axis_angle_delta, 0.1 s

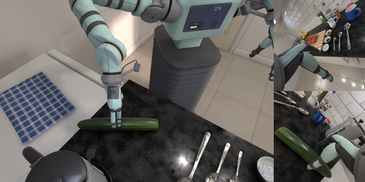R 462 -443 85, 0 0 -100, 98 -17 0, 73, tips 13 -5 105, 17 80 107, 3 83 105. L 468 -7 241, 0 0 -100, -100 0 0, 81, tips 13 10 103, 18 -89 104, 3 -90 105. Camera 764 -435 576, -62 11 -78, 18 98 1

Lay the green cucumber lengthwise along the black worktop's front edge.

right position: 0.0 0.0 -0.3; gripper: 7.4; thumb: 0.0 0.0 0.0; index: 0.0 0.3 -0.2; middle: 0.0 0.0 0.0
left position: 0.0 0.0 0.0; rotation: -0.77 -0.64 -0.04 0.1
